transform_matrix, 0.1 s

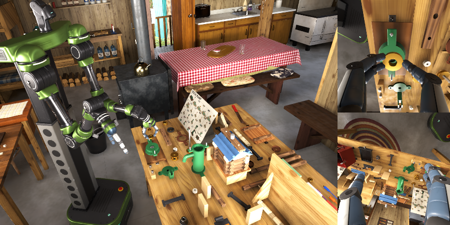R 522 -368 447, 29 0 -96, -69 69 -21, 126, tips 0 -75 146, 12 74 147, -12 74 147. L 523 105 136, 1 -1 -100, 91 42 0, 35, tips 0 27 145, 12 -25 146, -12 -25 146. Base. Camera 978 -1189 1190, -20 82 -54, 98 19 -7
right matrix: -0.658 -0.694 0.292 0.522 -0.724 0.689 0.005 -0.368 -0.204 -0.208 -0.957 0.447; gripper: 0.126; thumb: 0.000 -0.075 0.146; index: 0.012 0.074 0.147; middle: -0.012 0.074 0.147
left matrix: -0.421 0.907 0.007 0.523 0.907 0.421 -0.012 0.105 -0.014 0.001 -1.000 0.136; gripper: 0.035; thumb: 0.000 0.027 0.145; index: 0.012 -0.025 0.146; middle: -0.012 -0.025 0.146
base: 0.000 0.000 0.000

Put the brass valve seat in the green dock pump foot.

right matrix: -0.658 -0.694 0.291 0.522 -0.725 0.689 0.005 -0.368 -0.204 -0.208 -0.957 0.447
left matrix: -0.337 0.942 0.000 0.531 0.942 0.337 -0.002 0.078 -0.002 0.000 -1.000 0.113; gripper: 0.020; thumb: 0.000 0.008 0.139; index: 0.012 -0.010 0.141; middle: -0.012 -0.011 0.142
